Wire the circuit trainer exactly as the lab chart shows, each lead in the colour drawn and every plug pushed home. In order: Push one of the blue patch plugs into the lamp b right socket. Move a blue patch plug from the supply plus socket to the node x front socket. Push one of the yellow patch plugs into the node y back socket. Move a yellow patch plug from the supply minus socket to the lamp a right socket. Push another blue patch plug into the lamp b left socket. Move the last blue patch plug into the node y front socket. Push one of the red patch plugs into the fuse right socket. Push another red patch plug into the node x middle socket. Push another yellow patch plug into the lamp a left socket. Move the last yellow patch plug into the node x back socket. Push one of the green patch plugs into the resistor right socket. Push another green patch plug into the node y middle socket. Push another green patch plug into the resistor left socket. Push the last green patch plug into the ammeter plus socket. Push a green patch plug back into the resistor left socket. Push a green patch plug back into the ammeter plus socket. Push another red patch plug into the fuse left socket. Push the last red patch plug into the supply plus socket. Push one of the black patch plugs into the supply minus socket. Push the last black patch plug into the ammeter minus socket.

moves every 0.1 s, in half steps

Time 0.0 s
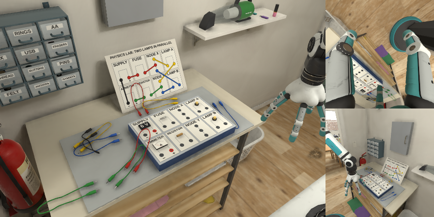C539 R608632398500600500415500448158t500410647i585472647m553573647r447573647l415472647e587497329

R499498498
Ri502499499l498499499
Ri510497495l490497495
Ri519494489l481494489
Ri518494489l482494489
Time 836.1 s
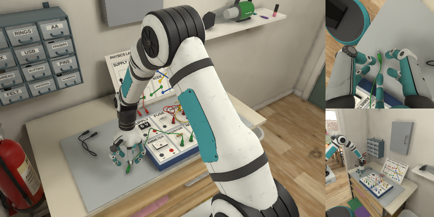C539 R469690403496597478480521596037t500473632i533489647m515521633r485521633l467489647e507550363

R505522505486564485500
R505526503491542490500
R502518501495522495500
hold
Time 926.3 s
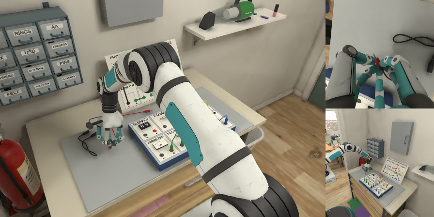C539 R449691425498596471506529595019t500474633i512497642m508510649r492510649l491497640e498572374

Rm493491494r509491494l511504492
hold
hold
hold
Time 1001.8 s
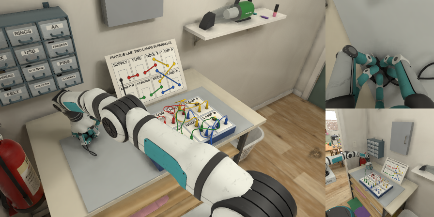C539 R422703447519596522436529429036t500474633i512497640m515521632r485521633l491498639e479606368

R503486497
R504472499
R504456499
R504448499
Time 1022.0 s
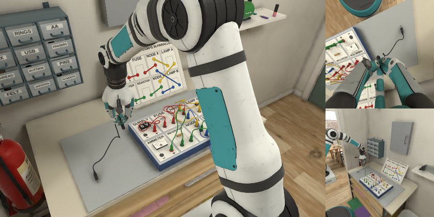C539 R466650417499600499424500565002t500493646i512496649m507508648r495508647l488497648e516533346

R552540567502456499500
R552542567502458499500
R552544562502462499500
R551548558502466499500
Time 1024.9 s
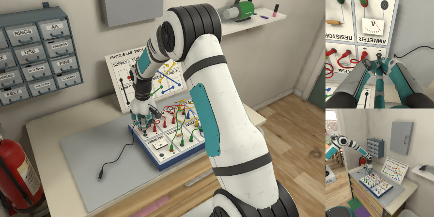C539 R483678439500600500403500526003t500493646i512496649m507508648r494508647l488496648e516549368

R500502500
R500502500
R500502500
R501502502
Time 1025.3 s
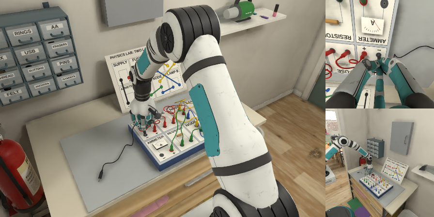C539 R483679439500600500403500526003t500493646i512496649m507508648r494508647l488496648e515550369

R501502502
R502504499
R502504499
R502504499
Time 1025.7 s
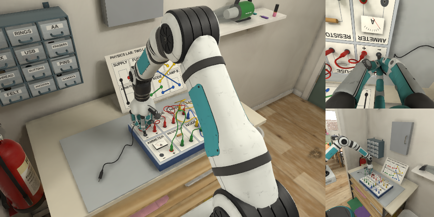C539 R482679440500600500403500526002t500493646i512496648m507508648r495508647l488496648e515551369

R505506496
R507506494
R509506493m495494496
R509508495i494502497m493492495
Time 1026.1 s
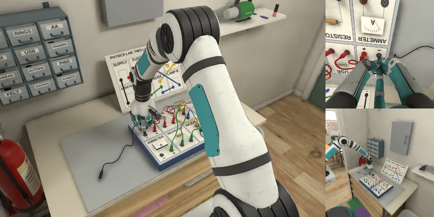C539 R483680439500600500403500526002t500493646i512496648m507508647r495508647l488496648e515551369

Rm491490492
Rm489489491
Rt500502499m489488490
Rt500503498
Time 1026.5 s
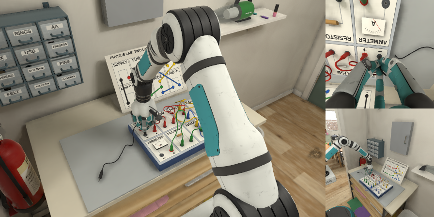C539 R483681439500600500403500526002t500492646i512496648m506507647r494508647l488496648e515551369

Rt500505497m488488489
Rt500506497
Rt500507496
Rt500509496
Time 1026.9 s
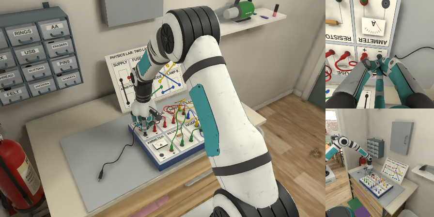C539 R484681439500600500403500526002t500492646i512496648m506507647r494508647l488496648e515551369

hold
hold
R503506497
R503512497
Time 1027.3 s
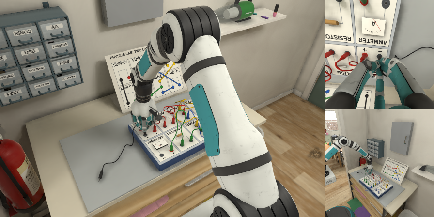C539 R484681439500600500403500526002t500494646i512496648m505508647r494509647l488497648e515551369

R501518498
R501520498
R503520497t500500499m498496498r502496498
R503522495m496493497r504492496
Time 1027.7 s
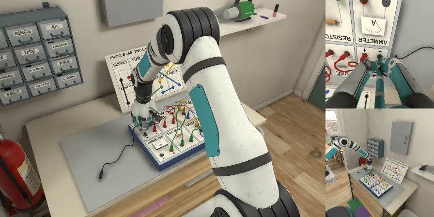C539 R484682439499600500403499526002t500494646i512497648m506509647r494509647l488497648e515552370

R503524495t500500498m495490495r506489493
R501520498t500503498m495489495r507487492
R501516498t500506497m494488493r507486491
R502518493t500510496i491504495m493488492r507486491
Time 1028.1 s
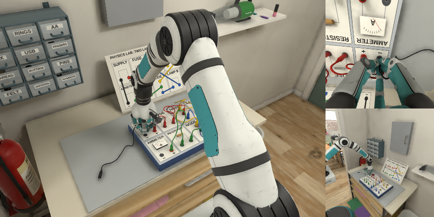C539 R483684439500600500403500526002t500490647i511495648m505506647r495506646l488495648e515553371

R503516495
R505520495
R505522496t500506498i493504496m498498498r503498499
R506524498t500510496i489506493m496497496r504497497
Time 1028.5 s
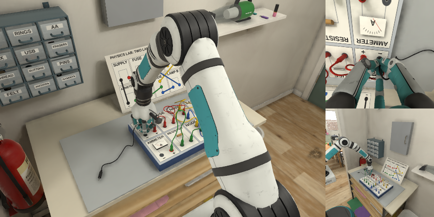C539 R483684439500600500403500526002t500490647i510496648m505507647r495506646l488495648e515553371

R504526499t500513494i485507490m495495495r505496496l506503497
R501526498t500514493i484507490m493492494r506493494
Rt500515491i484506490m492488492r508490492
R499526498t500515490i484504489m494488493r508487491
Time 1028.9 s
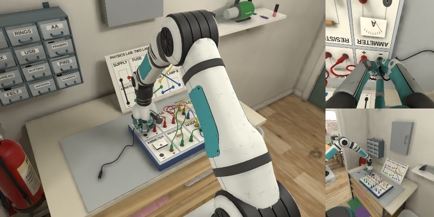C539 R484685439500600500403499526003t500493647i509499647m505509646r495509647l488497648e515553371

hold
hold
R499526498t500495500i505498500m502502500r498503500l497498500
Rt500489500i508498501m505507501r495507501l493497500
Rt500489499r496507500l492497500
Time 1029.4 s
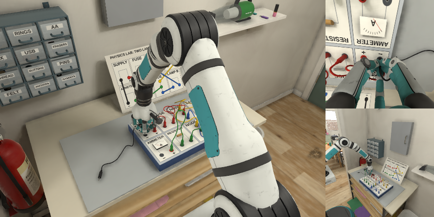C539 R484685439499600500403499526006t500490645i511497645m506509645r494510646l486496648e515553371

Rt500488499i508499500m504507500r496507500l492497500
Rt500487499i508498500m505507500r495507500l492497500
Rt500492501i507497500m505506499r495506500l496498499
Rt500496503i506497501m505504501r496504501l498499499
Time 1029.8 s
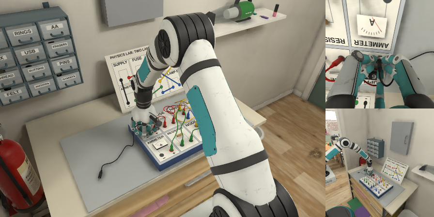C539 R484688439500600500403500526027t500476644i519496646m511517646r489517646l478493648e514555372

Rt500501502
Ri501498500m501500501
hold
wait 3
R499500498
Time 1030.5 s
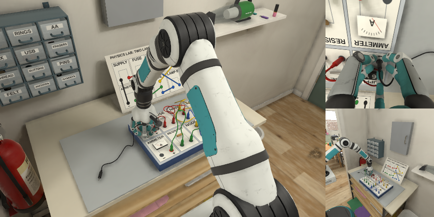C539 R484688439500600500403500526033t500475647i523492646m514520647r486520647l477492647e514555372

hold
hold
hold
R502468499
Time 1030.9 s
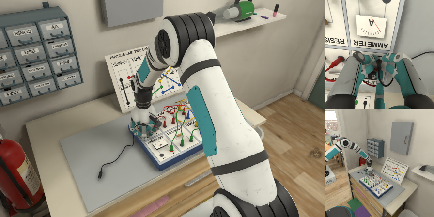C539 R483688439500600500403500526033t500475647i523492646m514520647r486520647l477492647e514555372

R504438499
R504430499
R501440498
R500444500
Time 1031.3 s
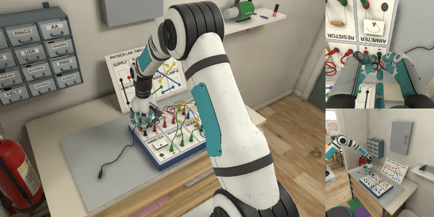C539 R483674439500600500403500526033t500475647i523492646m514520647r486520647l477492647e516548367

R502440499
R502428499
R502422499
R501448498
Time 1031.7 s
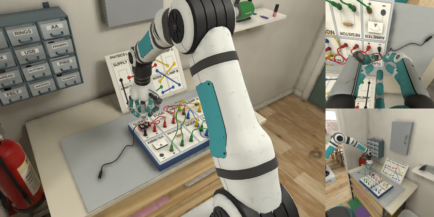C539 R483659439500600500403500526033t500475647i523492646m514520647r486520647l477492647e519542361

hold
R502500499
hold
R501498496500502500500t500501497i531490507m500500492r500500492l469490506
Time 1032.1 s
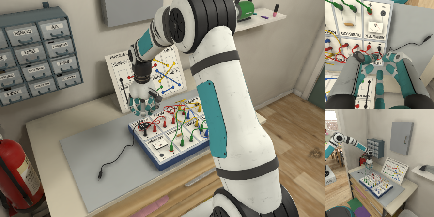C539 R483659439500600500403500526033t500475647i523492647m514520647r486520647l477492647e519541361

R489498482500510500500t500499488i590471483m502503488r498503488l410471482
R475498470500520500500t500498487r497503490
R469498463500524500500m502502492r498502492
R467498463500524500500r499500496l481494486
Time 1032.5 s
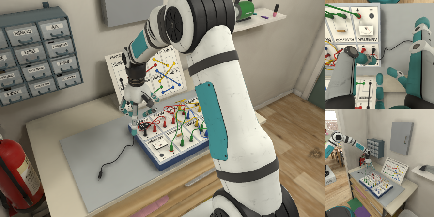C539 R478659433500600500408500540036t500474633i609464633m515521634r485521634l391464632e517540358

R469498463500524500500m500500498l494498495
R471500464500524500500t500500499
R484498480t500500499
R496498493501504502500
